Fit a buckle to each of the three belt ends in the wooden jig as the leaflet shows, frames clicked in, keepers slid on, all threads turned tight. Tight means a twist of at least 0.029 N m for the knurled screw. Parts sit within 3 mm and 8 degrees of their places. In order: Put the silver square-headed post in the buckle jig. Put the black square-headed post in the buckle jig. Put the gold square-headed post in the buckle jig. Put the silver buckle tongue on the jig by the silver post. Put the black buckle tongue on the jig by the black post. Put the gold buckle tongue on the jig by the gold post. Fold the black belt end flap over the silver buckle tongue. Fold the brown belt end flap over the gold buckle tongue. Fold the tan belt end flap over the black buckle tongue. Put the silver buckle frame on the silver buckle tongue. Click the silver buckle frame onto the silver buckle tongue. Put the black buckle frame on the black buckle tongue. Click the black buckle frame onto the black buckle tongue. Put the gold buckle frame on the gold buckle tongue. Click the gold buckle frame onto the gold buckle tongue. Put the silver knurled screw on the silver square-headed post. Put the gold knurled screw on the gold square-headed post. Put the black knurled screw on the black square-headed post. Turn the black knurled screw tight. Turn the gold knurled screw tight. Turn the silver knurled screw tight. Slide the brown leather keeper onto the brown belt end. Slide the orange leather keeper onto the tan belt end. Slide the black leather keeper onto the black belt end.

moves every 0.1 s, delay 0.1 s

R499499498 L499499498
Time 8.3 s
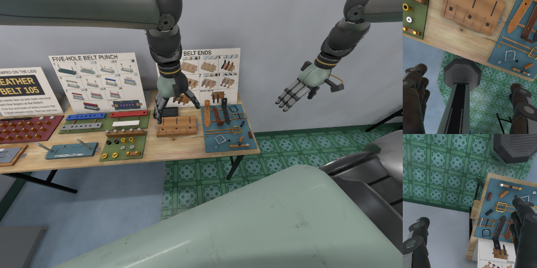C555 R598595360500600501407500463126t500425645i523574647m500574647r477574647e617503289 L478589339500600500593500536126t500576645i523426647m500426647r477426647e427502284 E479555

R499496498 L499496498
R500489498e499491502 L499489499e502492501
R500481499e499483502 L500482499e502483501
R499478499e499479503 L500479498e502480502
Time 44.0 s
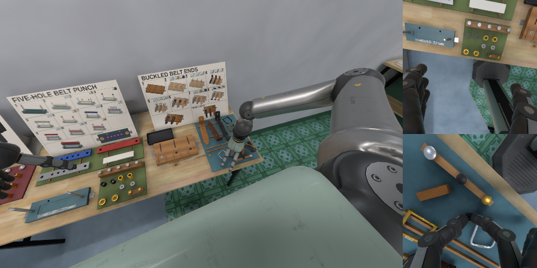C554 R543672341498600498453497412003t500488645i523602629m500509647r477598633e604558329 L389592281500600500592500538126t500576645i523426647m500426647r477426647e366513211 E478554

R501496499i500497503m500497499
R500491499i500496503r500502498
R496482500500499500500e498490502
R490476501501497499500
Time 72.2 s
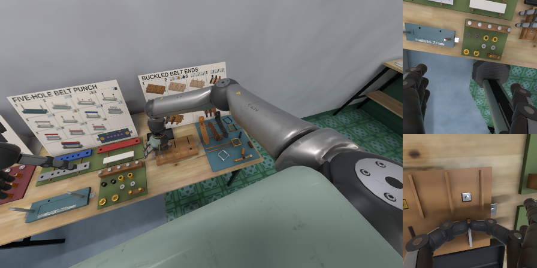C554 R442671344484599495406484469000t500490629i523587640m500507630r477587641e520570337 L389592280500600500592500538126t500576645i523426647m500426647r477426647e367513211 E478554

Rr500501500
Rt500498500m500501500
Rt500498500m500501500
Rt500496500m500503500
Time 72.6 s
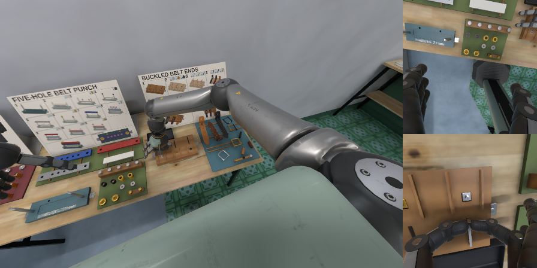C554 R442671344484599496406484469002t500489629i523587640m500508631r477588641e520570337 L389592280500600500592500538126t500576645i523426647m500426647r477426647e367513211 E478554

Rt500495500i500505497m500507500r500505497
Ri500510494m500506500r500510493
Rt500496500i500511493m500504500r500510493
Ri500510492r500508494
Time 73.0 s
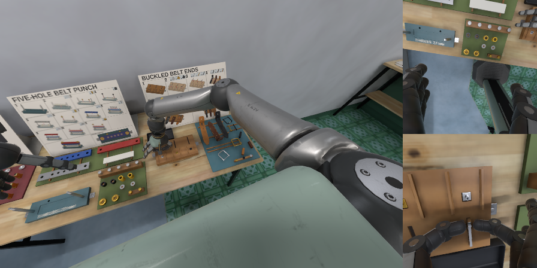C554 R442671344484599495406484469011t500485628i523591638m500513631r477591638e520570337 L389592280500600500592500538126t500576645i523426647m500426647r477426647e367513211 E478554

Rt500497501i500506495r500507494
Ri500505496
hold
Rt500499501r500504497
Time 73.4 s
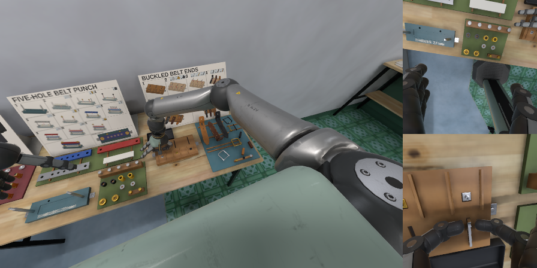C554 R442671344484599495406484469014t500482628i523602630m500515631r477600632e520570337 L389592280500600500592500538126t500576645i523426647m500426647r477426647e367513211 E478554

hold
hold
R502495499r500501499
R503490500
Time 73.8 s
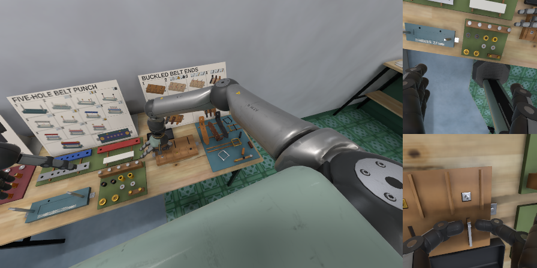C554 R442671344485599495406484469015t500482629i523602629m500515631r477603629e520570337 L389592280500600500592500538126t500576645i523426647m500426647r477426647e367513211 E478554

R511486503t500501500
R522486507t500502500
R535490511
R546495515499500501500
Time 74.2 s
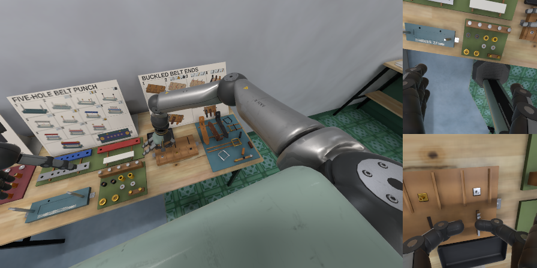C554 R448666347484599496406484469014t500483629i523602630m500515631r477603629e526567340 L389592280500600500592500538126t500576645i523426647m500426647r477426647e367513211 E478554

R551498517e545493511
R552499517
R551499516
R551499516500501501500
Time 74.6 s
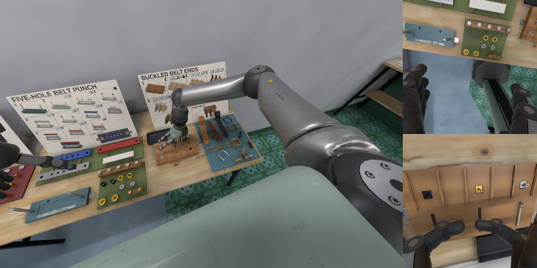C554 R469665354483599495407483469013t500484629i523602630m500515631r477603629e545564345 L389591280500600500592500538126t500576645i523426647m500426647r477426647e367513210 E478554

R550499517
R551500517499500500500
R552500517499500500500e538495495
R552499517e536493494
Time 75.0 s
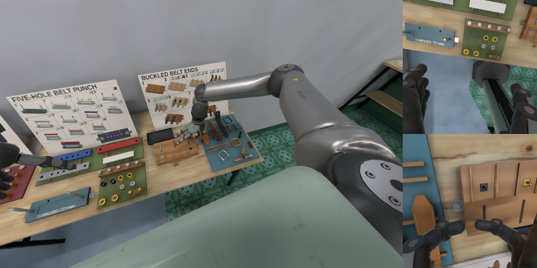C554 R491665362483598495407482469013t500484629i523602630m500515631r477603629e565563344 L389591280500600500592500538126t500576645i523426647m500426647r477426647e367513210 E478554

R551499517e536494491
R550500516e531495491
R551499517500500501500
R550499517
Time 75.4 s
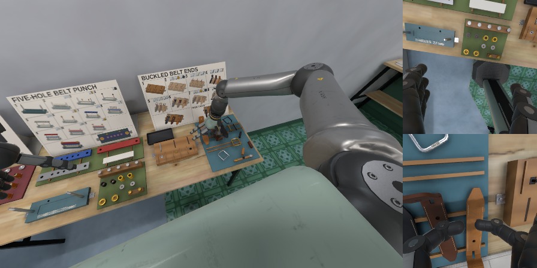C554 R513665370482598495407481470013t500484629i523602630m500515631r477603629e581560341 L389592280500600500592500538126t500576645i523426647m500426647r477426647e367513210 E478554

R550500517
R549499517499500500500
R550499517
R549500516500501500500e515495492
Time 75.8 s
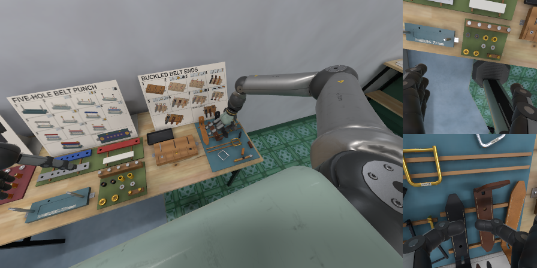C554 R535665378481598494407480470013t500484629i523602630m500515631r477603629e593559336 L389592280500600500592500538126t500576645i523426647m500426647r477426647e366513211 E478554

R545501514
R539502512500500501500
R527506508
R517509505
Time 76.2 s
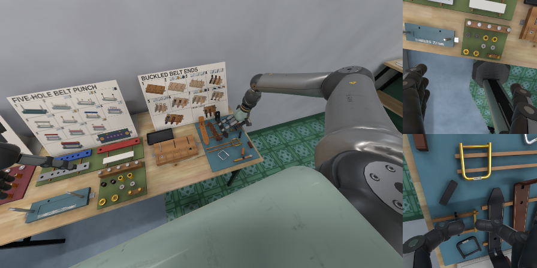C554 R553666384480598494407479470013t500484629i523602630m500515631r477603629e599558332 L389592280500600500592500538126t500576645i523426647m500426647r477426647e366513211 E478554

R508507503
R502502500
hold
hold
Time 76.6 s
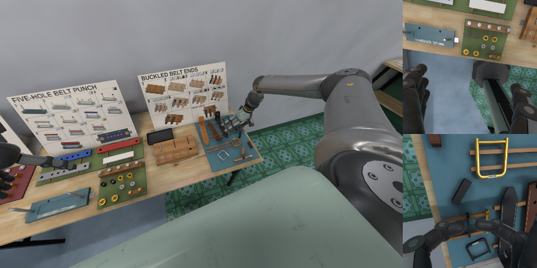C554 R556669385480598494407479470013t500484629i523602630m500515631r477603629e599559332 L389592280500600500592500538126t500576645i523426647m500426647r477426647e366513210 E478554

hold
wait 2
R499499499
hold
hold
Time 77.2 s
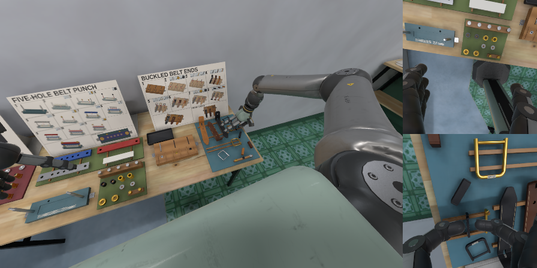C554 R556669385480598494407479470013t500484629i523602630m500515631r477603629e599559332 L389592280500600500592500538126t500576645i523426647m500426647r477426647e366513211 E478554

hold
R500505498500501500500
R499511498
R499512499
R500510499
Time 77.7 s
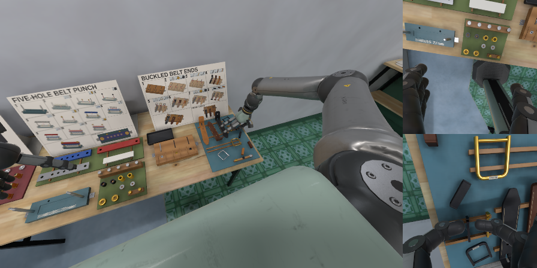C554 R555672385480598494407479471013t500484629i523602630m500515631r477603629e599561332 L389592280500600500592500538126t500576645i523426647m500426647r477426647e366513211 E478554

R501505499
R500501499
hold
hold
Rt500501500m500498500
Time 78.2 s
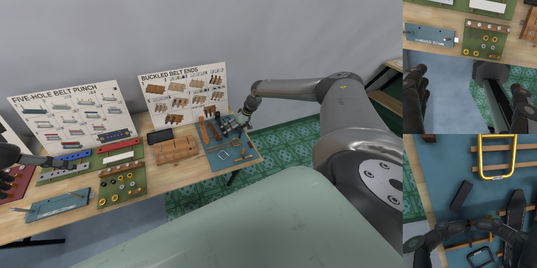C554 R555674385480598494407479471013t500484629i523602630m500515631r477603629e598562333 L389592280500600500592500538126t500576645i523426647m500426647r477426647e366513211 E478554

Rt500505500m500495500
hold
Rm500495500
Rt500504500m500495500
Rt500504500m500495500
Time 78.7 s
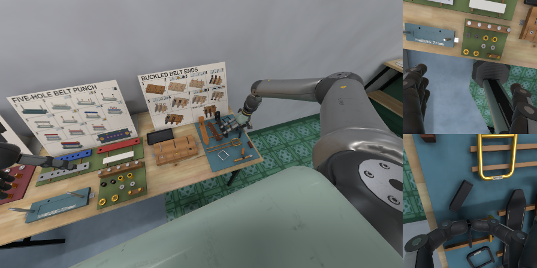C554 R555674385480598494407479471004t500488629i523602630m500510631r477603629e598562333 L389592280500600500592500538126t500576645i523426647m500426647r477426647e366513211 E478554

Rt500504500m500495500
Rt500500499m500497498r500499501
Rt500502497i500497502m500494495r500495504
Rt500504496i500494505m500492493r500494505
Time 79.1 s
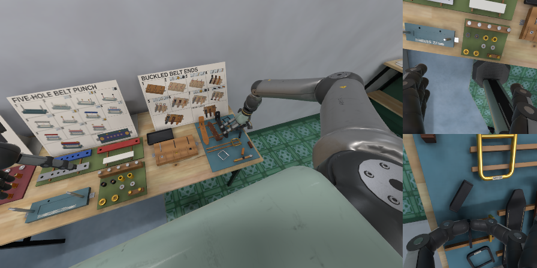C554 R556674385480598494407479471000t500489630i523602630m500507631r477602629e598562333 L389592280500600500592500538126t500576645i523426647m500426647r477426647e366513211 E478554

R500499499i500491507m500493495r500494505
R500495499t500505497i500493505m500493496r500494505
R499490499i500496503r500494505
R494485497500500499500i500499501r500493505
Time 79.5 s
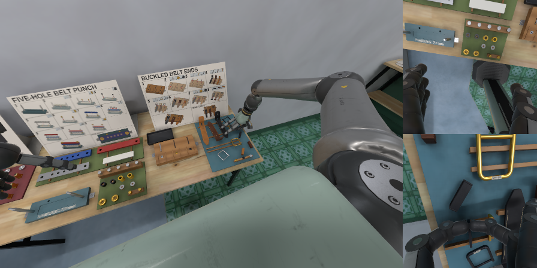C554 R555673385480598494407479471000t500489628i523589640m500506630r477595635e598562332 L389592280500600500592500538126t500576645i523426647m500426647r477426647e366513210 E478554

R486482493r500493505
R472485488r500496503
R460491484r500496502
R454495482499500499500i500499500r500499501e482498510
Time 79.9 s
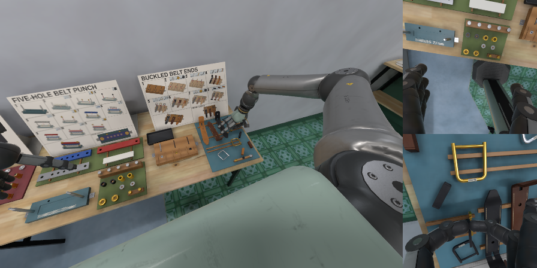C554 R546667381481598494406480471000t500490628i523589640m500506630r477589640e599559333 L389592280500600500592500538126t500576645i523426647m500426647r477426647e366513211 E478554

R453498482e478499512
R453499482500500499500r500498501
R454499481i500496502r500499500
R454499481500500499500i500494503
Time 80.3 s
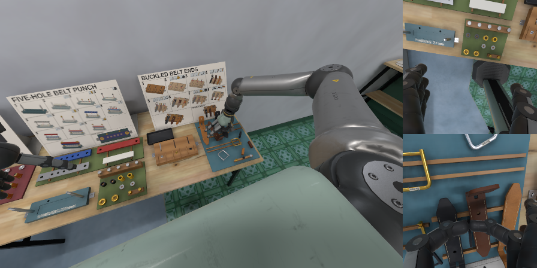C554 R526666373482598493406481471000t500490628i523588640m500506630r477586642e591559337 L389592280500600500592500538126t500576645i523426647m500426647r477426647e367513211 E478554

R454499481i500494503r500498501
R453499482i500495503r500496502e466503512
R453500481500499499500i500495502r500495503
R454499482
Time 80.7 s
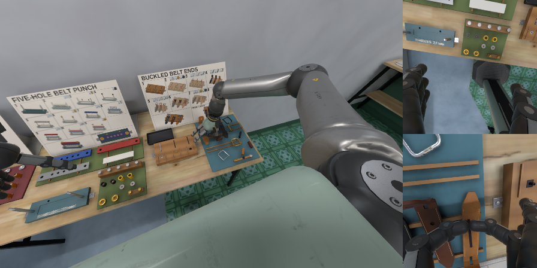C554 R506666366484598493406482471000t500490628i523582644m500506630r477584643e579561341 L389592280500600500592500538126t500576645i523426647m500426647r477426647e366513211 E478554

R456499482
R460499484500500500500
R466500486
R474502489500500500500
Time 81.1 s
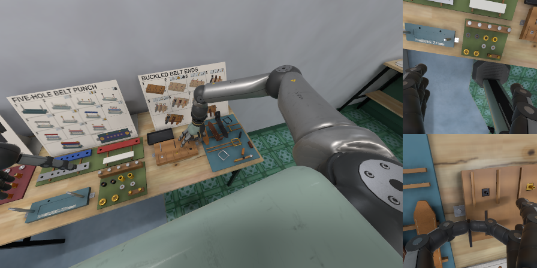C554 R487667358485599493406483471000t500490628i523578645m500506630r477581644e564564344 L389592280500600500592500538126t500576645i523426647m500426647r477426647e367513211 E478554

R482504492
R492503496
R499500499500500500500e493499501
Re496497501
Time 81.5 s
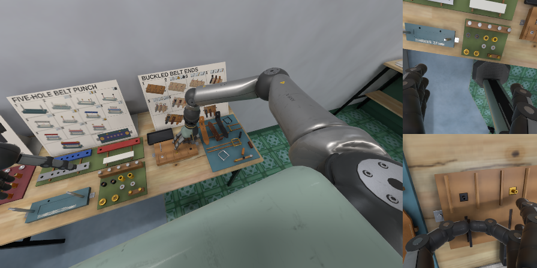C554 R481668356485599493406484471000t500490628i523578645m500506630r477581644e556566345 L389592280500600500592500538126t500576645i523426647m500426647r477426647e367513211 E478554

hold
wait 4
R502500499
hold
hold
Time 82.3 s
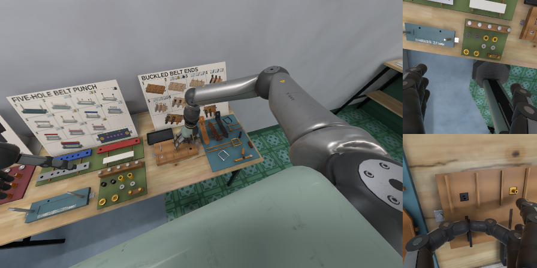C554 R481668356485599493406484471000t500490628i523578645m500506630r477581644e556565345 L389592280500600500592500538126t500576645i523426647m500426647r477426647e367513210 E478554

R501499500
hold
R501500500
R501503499
R501505499
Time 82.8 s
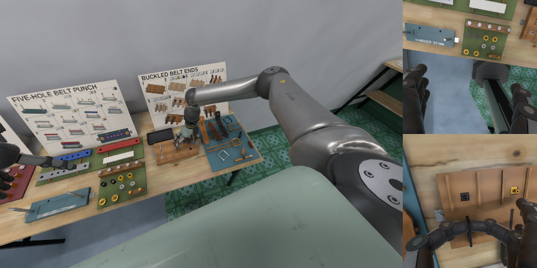C554 R481668356485599493406484471000t500490628i523578645m500506630r477581644e556565345 L389592280500600500592500538126t500576645i523426647m500426647r477426647e367513210 E478554

R500505499
R501503500
hold
R503499500t500505497m500493497
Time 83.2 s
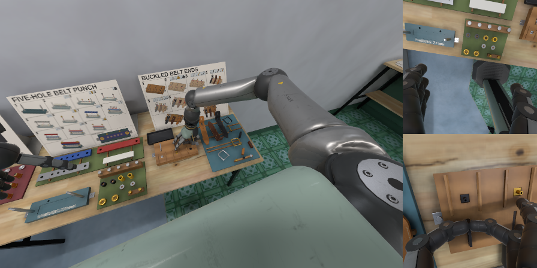C554 R481670356485599493406484471000t500490628i523578645m500506630r477581644e555566345 L389592280500600500592500538126t500576645i523426647m500426647r477426647e367513210 E478554

hold
R502500500
R500501501
R500501500501500501500
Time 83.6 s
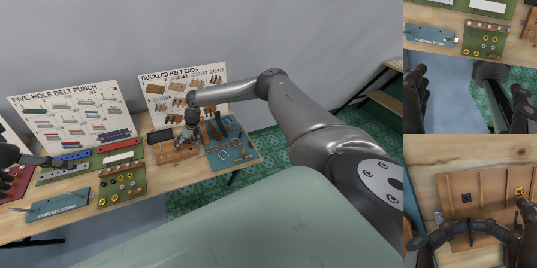C554 R481670356485599493406484471000t500490629i523578645m500506630r477581644e556566345 L389592280500600500592500538126t500576645i523426647m500426647r477426647e367513211 E478554

R500501500502500501500
R501501499502500501500
hold
hold
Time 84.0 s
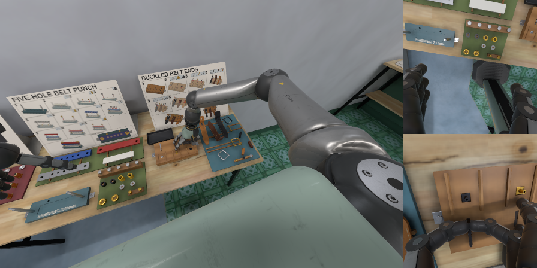C554 R481671357484599495406483470000t500490629i523578645m500506630r477581644e556566345 L389592280500600500592500538126t500576645i523426647m500426647r477426647e367513211 E478554

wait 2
Rt500503498m500497498
Rt500500501m500499500
Rt500499500m500501500
hold
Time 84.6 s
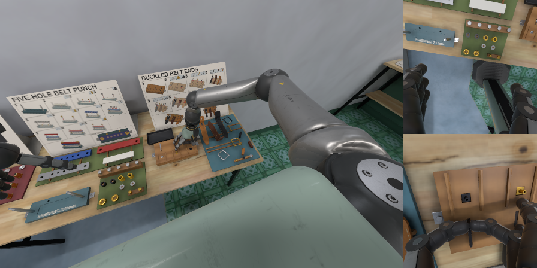C554 R481671357484599495406483470000t500489629i523578645m500507630r477581644e556567345 L389592280500600500592500538126t500576645i523426647m500426647r477426647e367513211 E478554

R501500500t500498500
Rt500498500m500501500
Rt500494500i500502499m500505500r500501499
Rt500493500i500512494m500508500r500511493
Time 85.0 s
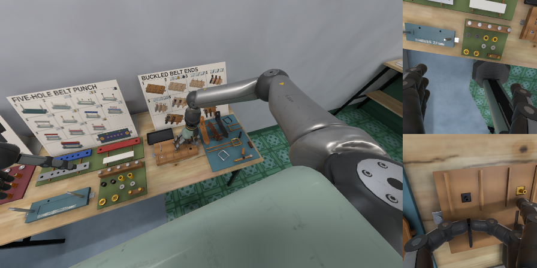C554 R481671357484599495406483470003t500488629i523578645m500508631r477581644e556567345 L389592280500600500592500538126t500576645i523426647m500426647r477426647e367513211 E478554

Rt500493500i500517491m500506500r500513492
Rt500494501i500516490r500513491
Rt500495501i500512491r500512491
Ri500505496r500509493
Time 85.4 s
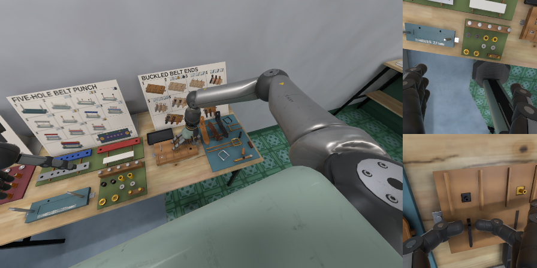C554 R481671357484599495406483470015t500482628i523595636m500515631r477594636e556567345 L389592280500600500592500538126t500576645i523426647m500426647r477426647e367513211 E478554

Rr500507494
Rt500498502
Rt500499502i500504497r500502498
Rt500500502i500504497
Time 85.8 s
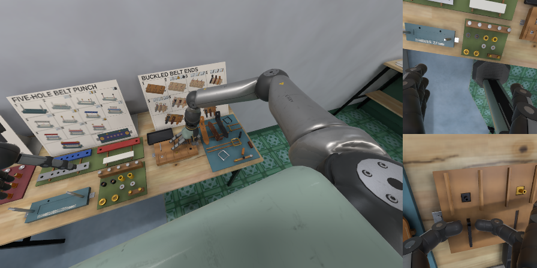C554 R481671357484599495406483470017t500481628i523598634m500515631r477601630e556567345 L389592280500600500592500538126t500576645i523426647m500426647r477426647e367513211 E478554

Ri500504496
R501498499t500500502i500503497
R501494499t500500502i500503497
R505489501t500501501i500503498
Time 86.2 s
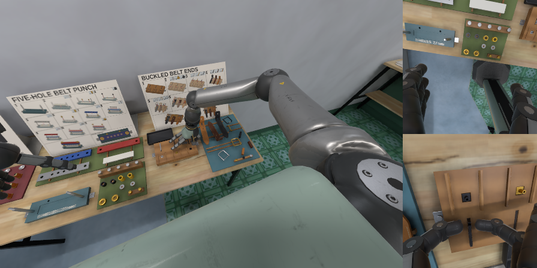C554 R481670357484599495406483470016t500481630i523599632m500515631r477603629e556566345 L389592280500600500592500538126t500576645i523426647m500426647r477426647e367513211 E478554

R513485505t500502499
R526487509t500503499i500504497
R539492513i500502498
R547496516500500501500e536491495
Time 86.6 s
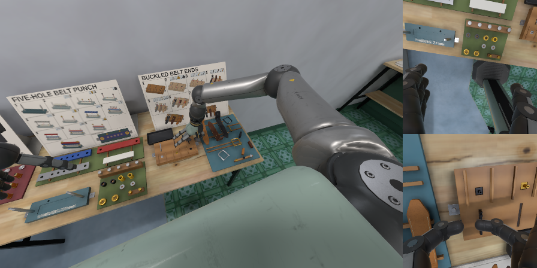C554 R489665360484599495406483470015t500483630i523603629m500515631r477603629e563563345 L389592280500600500592500538126t500576645i523426647m500426647r477426647e367513211 E478554

R549498518
R549499517499500501500i500502498
R549499517499500501500
R549499517
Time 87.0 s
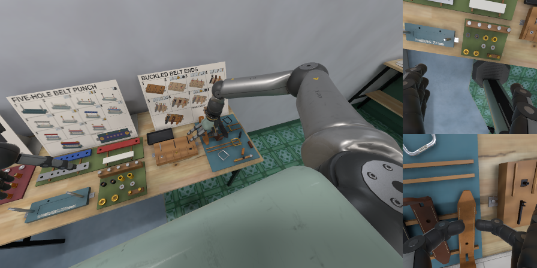C554 R509665367482598494406482470013t500484629i523600631m500515631r477603629e578560342 L389591280500600500592500538126t500576645i523426647m500426647r477426647e367513210 E478554

R549500517500500501500
R548500517e522495491
R548500517
R544500516500500501500
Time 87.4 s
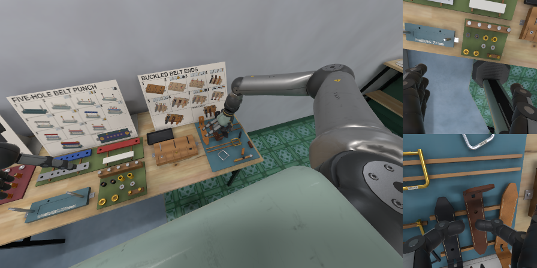C554 R530665376481598494407480470013t500484629i523600631m500515631r477603629e591559337 L389592280500600500592500538126t500576645i523426647m500426647r477426647e366513210 E478554

R539502513
R531504511
R521508507
R511508503500500500500
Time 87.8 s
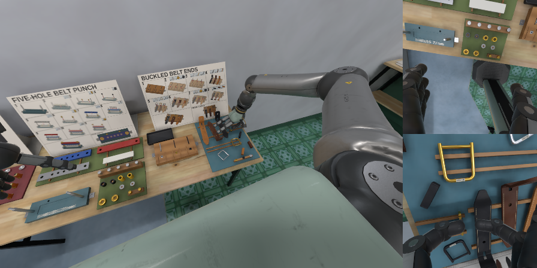C554 R545667381480598494407479470013t500484629i523600631m500515631r477603629e597559333 L389592280500600500592500538126t500576645i523426647m500426647r477426647e366513211 E478554

R504504500
hold
hold
hold
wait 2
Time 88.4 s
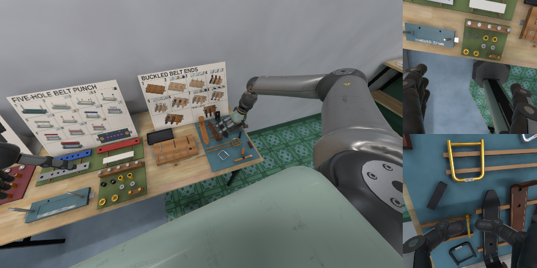C554 R547669382480598494407479470013t500484629i523600631m500515631r477603629e598560333 L389592280500600500592500538126t500576645i523426647m500426647r477426647e366513211 E478554

R499498499
hold
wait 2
R500506499
R500512499499499500500
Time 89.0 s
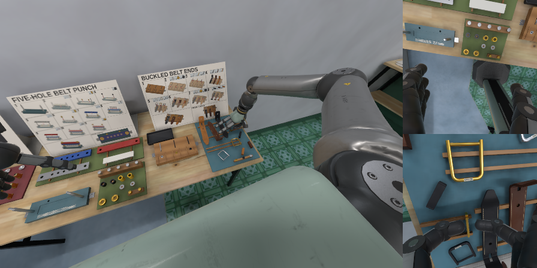C554 R547668382480598494407479470013t500484629i523600631m500515631r477603629e598560333 L389592280500600500592500538126t500576645i523426647m500426647r477426647e366513211 E478554

R501513499
R500510499
R500505499
hold
